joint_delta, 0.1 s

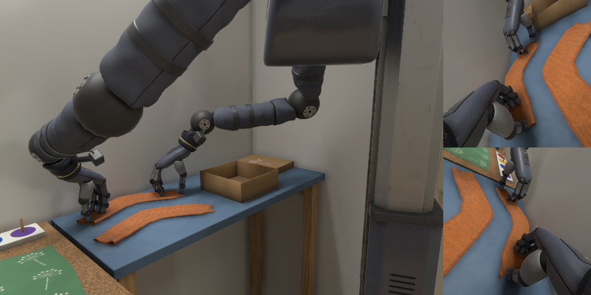R joints 5 30 -32 98 26 -49 4, 460 -163 18, 0 0 -100, 87 49 0, 36, tips 15 21 125, 21 73 126, 4 72 125, -12 73 122, -27 75 109. L joints 44 10 -54 45 78 -57 -73, 566 34 18, 0 0 -100, -9 100 0, 35, tips 15 -22 124, 21 -72 126, 4 -72 125, -12 -73 122, -27 -75 109. Torso joints 842. Base. Camera -8 660 357, 34 -91 -22, -94 -34 -3

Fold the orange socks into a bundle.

R502496497483501513494499t500500500i500499500m500500500r500500500l500500500 L502488503470504505479501t500500500i500500500m500500500r500499500l500500500
